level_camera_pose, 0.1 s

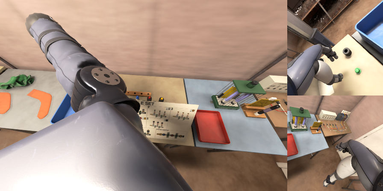R 550 198 -130, 0 100 0, 83 0 55, 96, tips 15 -12 123, 21 106 124, 4 106 125, -13 107 122, -28 104 102. L -221 629 281, 0 100 0, 19 0 98, 47, tips 15 -16 124, 24 -78 126, 6 -77 125, -9 -40 66, -21 -39 60. Base. Head 57 58. Camera 735, 0 85 53, 100 0 0
R638549218500600500583500555096t500500500i500500500m500500500r500500500l500500500 L445657320500600500519500598047t500500500i500500500m500500500r500500500l500500500 B500500500 E500500

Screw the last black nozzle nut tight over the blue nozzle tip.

L438661312500600500503500600046t501500500i500499500r500500499l500500499
